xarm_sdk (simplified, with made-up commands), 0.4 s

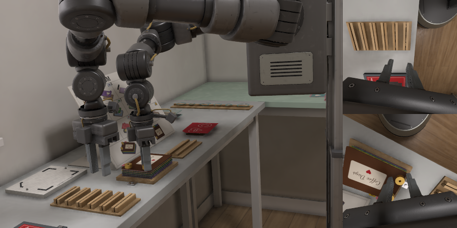R 441 53 51, 0 0 -100, -44 90 0, 32. L 483 280 122, 0 0 -100, -90 44 0, 32. Base. Camera 42 1255 499, 24 -94 -24, -97 -23 -8
right.set_servo_cartesian([440.9, 52.6, 50.5, -179.9, 0.0, -153.7])
right.set_gripper_position(246)
left.set_servo_cartesian([482.8, 279.5, 122.5, -179.9, 0.1, -116.0])
left.set_gripper_position(250)
base.move(0.0, 0.0, 0.0)

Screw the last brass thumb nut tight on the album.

right.set_servo_cartesian([441.2, 52.8, 50.5, -179.9, 0.1, -99.1])
left.set_servo_cartesian([482.7, 279.7, 122.5, -179.9, 0.1, -116.0])
